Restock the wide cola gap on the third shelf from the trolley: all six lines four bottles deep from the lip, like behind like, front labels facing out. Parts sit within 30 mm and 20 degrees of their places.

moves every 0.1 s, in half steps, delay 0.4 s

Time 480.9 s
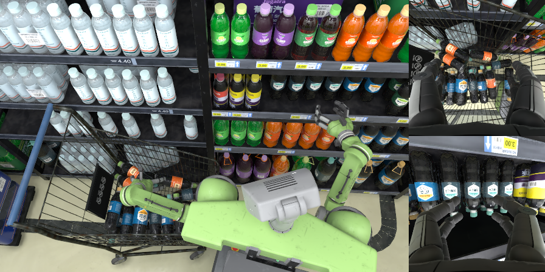C562 R608810439478525594403500478060t518462647i518538647m482538646r482463646e603854336 L415879389504584554600500493126t518573646i518427647m482427647r482573647e483850337

hold
L501500498
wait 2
L500512500498508499500t500498500m500501500
L500528506498518499500t500492500i500506500m500506500r500494500
L505548514496528499500t500487500i500511500m500511500r500489500
L512564518494538498500t500489500i500511499m500511499r500489499
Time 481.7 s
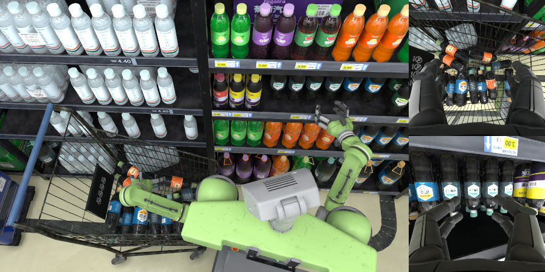C562 R608810439478525594403500478060t518462647i518538647m482538646r482463646e603854336 L414879390504584554600500493126t518573646i518427647m482427647r482573647e483850337

L526578519492546500500t500493500i500510499m500510499r500490499
L540584521493550504500t500496500i500510500m500511500r500489500
L554584521492552508500t500496500i500512500m500512500r500488500
L561580519491552510500t500495500i500512500m500512500r500488500
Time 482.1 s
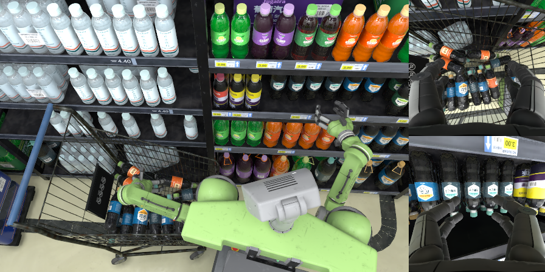C562 R608810439478525594403500478060t518462647i518538647m482538646r482463646e603854336 L416889392515585550596498474107t518560647i518437647m482438647r482562647e478851339

L562576515494554509500t500493500i500504500m500505500r500495500
L561576510494554509500t500492500i500505500m500504500r500495500
L564574507494554509500t500492500r500497500
L569576506493554511500t500495500i500514499m500515499r500486499
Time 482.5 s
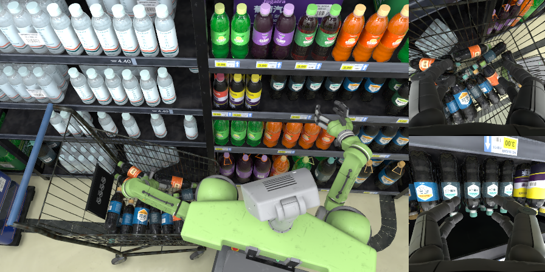C562 R608810439478525594403500478060t518462647i518538647m482538646r482463646e603854336 L425905396527589538583499444090t518555647i518449647m482450647r482550647e478855341

L574576510492552512500t500502500i500502500m500501500r500499500
L577576515493548517500t500502500i500501500m500500501r500501500
L573568520496544515500t500498500i500495500m500494500r500505500
L565558522498538514500m500497500r500503500
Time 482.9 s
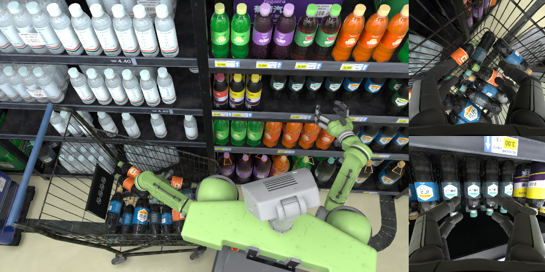C562 R608810439478525594403500478060t518462647i518538647m482538646r482463646e603854336 L438921398533592521555499416074t518546647i518455647m482456647r482544647e481860343

L547544517499528510500
L532530511500518506500
Re500498500 L517514505501508502500e507512496
L506504502501502502500
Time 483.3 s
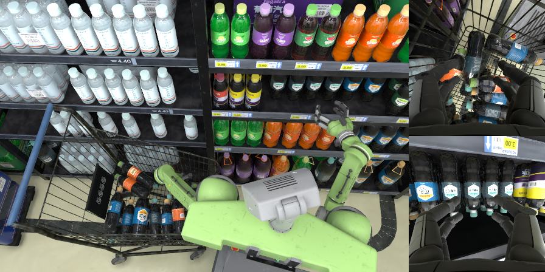C562 R608810439478525594403500478060t518462647i518538647m482538646r482463646e603854336 L453937402528596505523499403072t518545647i518458646m482457647r482543646e488865342

hold
L501498498
hold
L501500498
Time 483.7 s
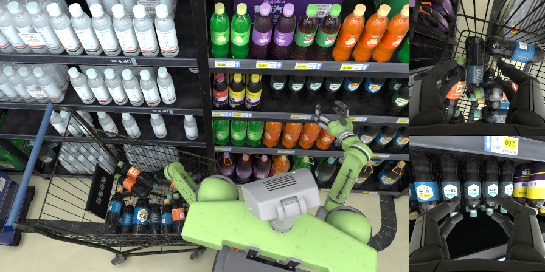C562 R608810439478525594403500478060t518462647i518538647m482538646r482463646e603854336 L459943404524597502511499401071t518544647i518456646m482456647r482544646e490867342

L499502498502500499500t500498500i500502500m500502500r500498500
L495514496509500498500t500495500i500508500m500508500r500492500
L491530494516500496500t500499500i500502500m500502500r500498500
L487548488524500494500
L483560485531500492500t500501500
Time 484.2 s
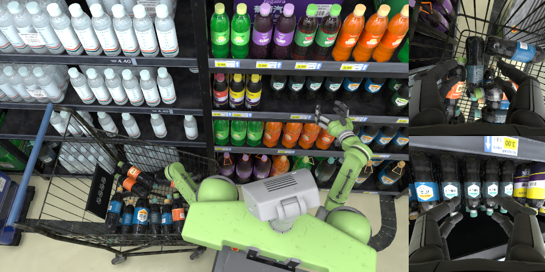C562 R608810439478525594403500478060t518462647i518538647m482538646r482463646e603854336 L459943404523597502512500401071t518544647i518456646m482456647r482544646e490867342

L485564488531500492500
L488564491527500493500m500499500r500501500
L498558499518500496500
L510548509
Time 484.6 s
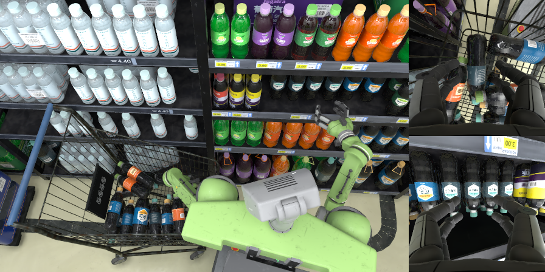C562 R608810439478525594403500478060t518462647i518538647m482538646r482463646e603854336 L457951403527595515512512401066t518542647i518459646m482459647r482541646e491870339

L513538512
L512530509
L511524507
L507522506
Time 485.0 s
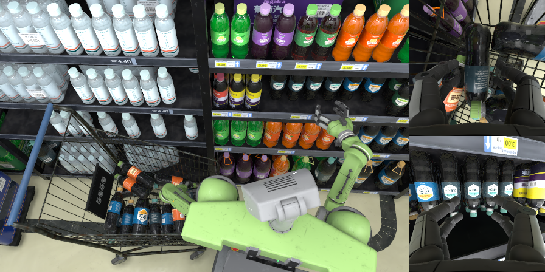C562 R608810439478525594403500478060t518462647i518538647m482538646r482463646e603854336 L456962402532590530512527405067t518542647i518459646m482459647r482541646e489871340

L505518504m500494501
Lm500492502
Lm500491502
Lm500491503
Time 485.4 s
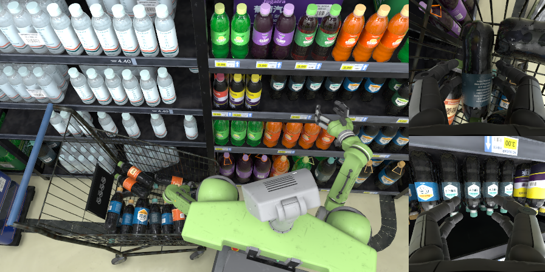C562 R608810439478525594403500478060t518462647i518538647m482538646r482463646e603854336 L458969404531590531512528405067t518542647i518459646m482463646r482542646e487871342

Lt500497500i500503500m500497503r500497500
Lt500492500i500508500m500498502r500492500
Lt500488500i500512500m500499502r500488500
Lt500492500i500512500r500501500
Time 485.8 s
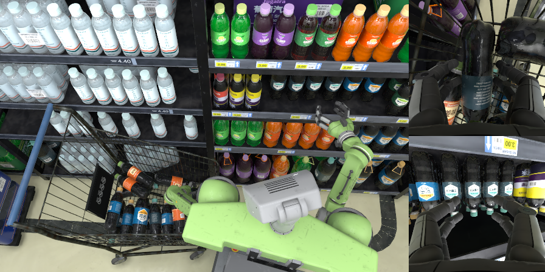C562 R608810438478525594403500478060t518462647i518538647m482538646r482463646e603854336 L459970404530590532512530405067t518542647i518459646m482463645r482542646e488872341

Lt500499499i500501500m500501501r500499500
Lt500485496i500520495m500520497r500479495
Lt500471490i500538485m500538488r500458486
L499510502t500461485i500550476m500550479r500447477
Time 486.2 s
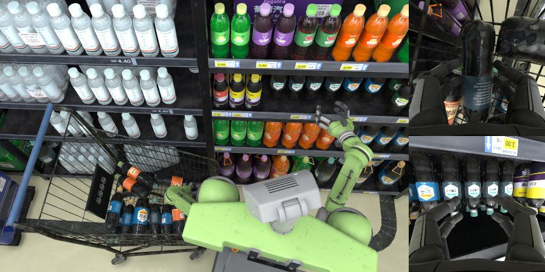C562 R608810438478525594403500478060t518462647i518538647m482538646r482463646e603854336 L459970404530590532512530405055t518536647i518465647m482463645r482539647e488872341

Lm500550479
hold
Lt500464486
hold
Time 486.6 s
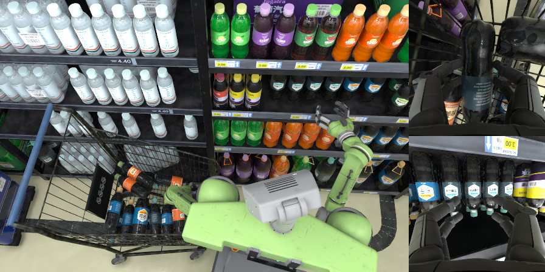C562 R608810439478525594403500478060t518462647i518538647m482538646r482463646e603854336 L459970405530590532512529405051t519535646i518467646m482465644r482537646e487872342

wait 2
L499506502
L496494499
L495478496
L491460495
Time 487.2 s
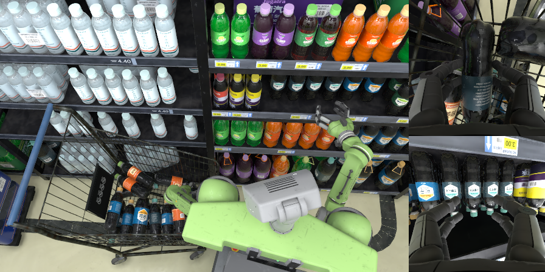C562 R608810439478525594403500478060t518462647i518538647m482538646r482463646e603854336 L459970405531590531512529405050t519534646i518468646m482465644r482537646e487871342

L489444493
L487420488
L486408484m500551477
L483404485
L485412486
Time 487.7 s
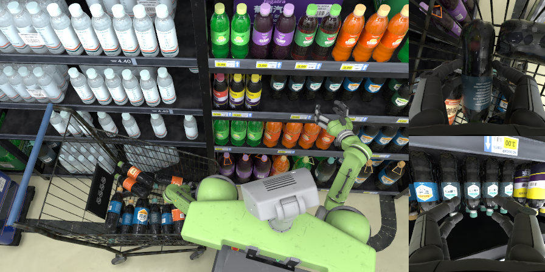C562 R607810440478526594403500478060t518462647i518538647m482538646r482463646e603854336 L458966404532590530512527405050t519534646i518468646m482465645r482537646e489871340

L488428491
L492452492
L495474495
L499488498
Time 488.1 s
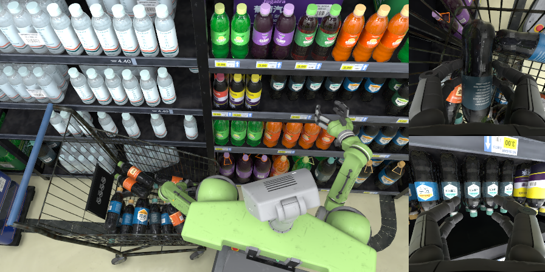C562 R608810439478525594403500478060t518462647i518538647m482538646r482463646e603854336 L455948401531590530512528405050t519534646i518468646m482465645r482537646e493869336

hold
hold
hold
hold
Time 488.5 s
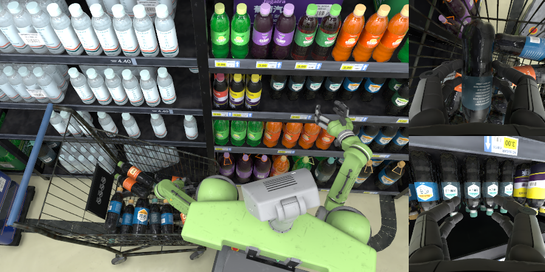C562 R608810439478525594403500478060t518462647i518538647m482538646r482463646e603854336 L453940400531590530512527405050t519534646i518468646m482465645r482537646e494868335

R487508494502494501500t500495500i500506500m500506500r500494500 L494480500503510505500
R469516492503488503500t500489500i500511500m500511500r500488500 L484460504506520508500
R447528488505480505500t500485500i500516500m500516500r500484500 L475436508509530511500
R432536484506474508500t500484500i500516500m500516500r500484500 L468420510510538515500
R416544481508468508500r500489500 L466406510514546518500
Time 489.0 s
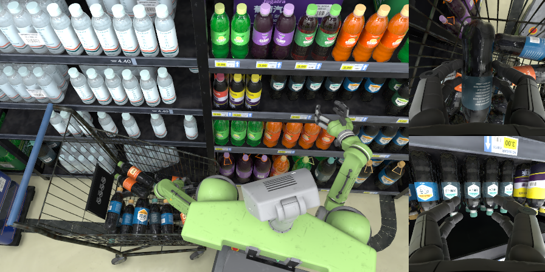C562 R608810439478525594403500478060t518462647i518538647m482538646r482463646e603854336 L453939400531590530512527405050t519534646i518468646m482465645r482537646e494868336

R404550480510464509500m500506500 L466400510515550521500
R401552477512464509500 L473402507519552522500
R400552473510466509500 L481406509523550521500
R400550471510470509500 L491412510528550518500
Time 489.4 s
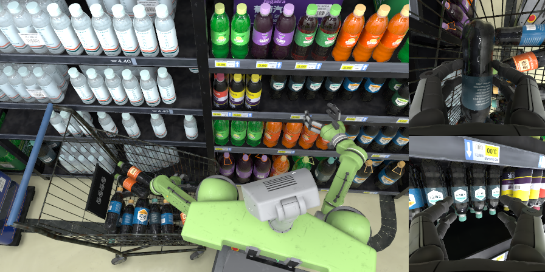C562 R595816437463521591407497463096t518444647i518555647m482555647r482445647e599859329 L448926402530591529486534407050t519534646i518468646m482465645r482537646e490866338

R401550467510472509500 L497416512530548519500
R402550465511472507500 L505420514533548517500
R406550466512472508500 L512426518533546515500
R416546467511478507500 L518430519535546516500
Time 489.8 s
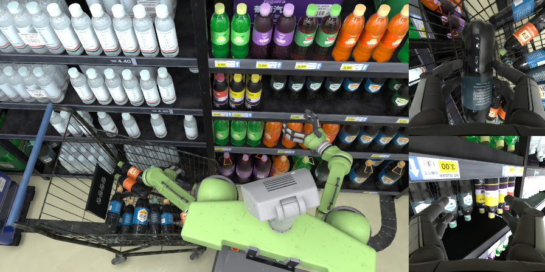C562 R573827432441512580419495441101t518441647i518558647m482559647r482441647e594865320 L442907405527591532449541424050t519534646i518468646m482465645r482537646e487862340

R429540470509482506500 L521434520536544514500
R447530475507486506500 L528438520538544512500
R465520482505492504500 L534442522538544512500
R482512489504496501500 L539448523539544510500
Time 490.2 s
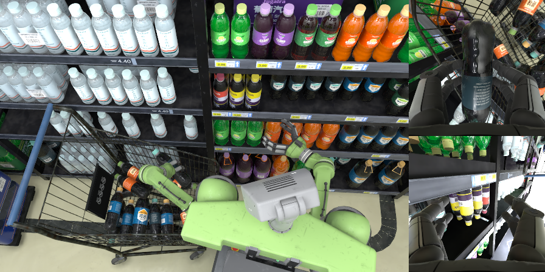C562 R554836426428504569431496428101t518441647i518558647m482559647r482441647e592868314 L443893408529587541426547453050t519534646i518468646m482465645r482537646e486860340

R493504494 L545450525537544510500
L553456525537546508500t499464487m501550476r501449478
L560460525536546506500
R503498497 L570466525537546502500
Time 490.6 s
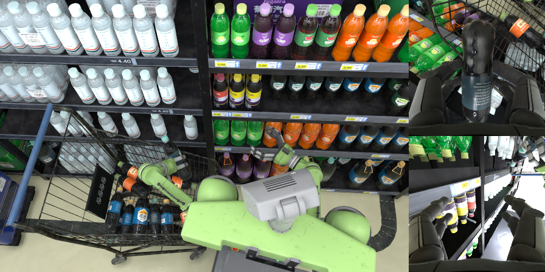C562 R541843421422497562438498422101t518441647i518558647m482559647r482441647e591869309 L450879414537576554411545497050t519534646i518468646m482465645r482537646e486860340

L578470525535546501500
L589476522535548499500
L600482521534550497500
L612488522533550494500
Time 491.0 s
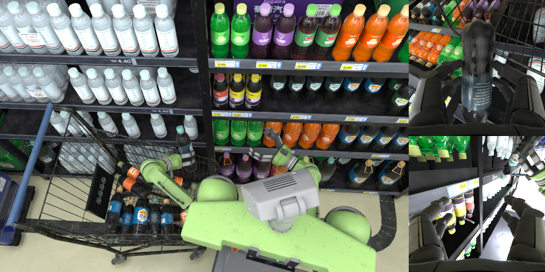C562 R541844421421497562438498421101t518441647i518558647m482559647r482441647e591869309 L462870420552564557414536538050t518534646i518468646m482465645r482537646e486860341

L621492520529548493500
L624496517526544495500
L624500515526542495500
L617504511524536496500
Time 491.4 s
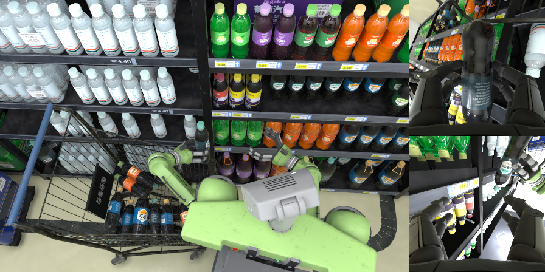C562 R541843421421497562438498421101t518441647i518558647m482559647r482441647e591869309 L479866425569552551431524569050t518534646i518468646m482465645r482537646e487861342

L602506507519528499500
L576504504513520499500
L551504502509514498500
L527500499
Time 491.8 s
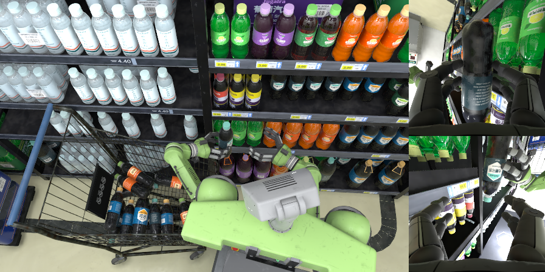C562 R541843421421497562438498421101t518441647i518558647m482559647r482441647e591869309 L508866429586539532462508592050t518534646i518468646m482465645r482537646e490864345

L511498497502502499500
hold
L501498498
hold
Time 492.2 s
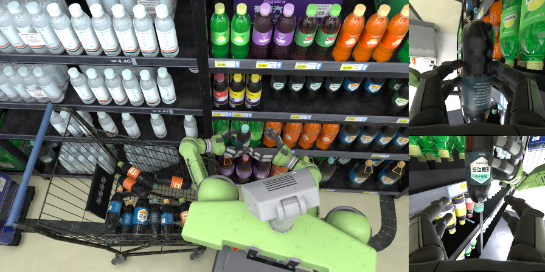C562 R541843421421497562438498421101t518441647i518558647m482559647r482441647e591869309 L522867430590537523475500597050t518534646i518468646m482465645r482537646e491865346

hold
R479500509499508502500t500504500i500498500m500498500r500502500
R459500520497518503500t500510500i500492500m500492500r500508500
R453498527499518502500t500512500i500489500m500489500r500511500
R460496526499512502500i500489500m500489500r500511500
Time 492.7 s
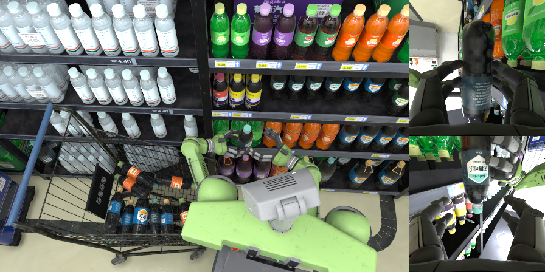C562 R541843421421497562438498421101t518441647i518558647m482559647r482441647e591869309 L523867430590536523476499597050t518534646i518468646m482465645r482537646e492865346

R464496525t500505500i500489500m500488500r500511500
R473498524500502500500t500503500i500489500m500488500r500512500
R484496514t500504500i500488500m500488500r500512500
Rt500507500i500488500m500488500r500512500 Li500548477m500551475
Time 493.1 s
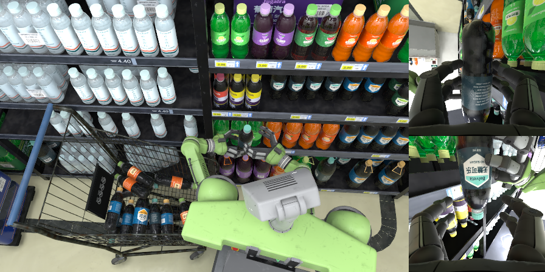C562 R534844425427497568432497427086t518450647i518552647m482552647r482448647e591869309 L523867430590536523476499597050t518534646i518468646m482465645r482537646e492865346

Rt500508500i500488500m500488500r500512500
Rt500511500i500501500m500488500r500512500
Rt500499500m500488500r500513500
Rm500487500r500513500
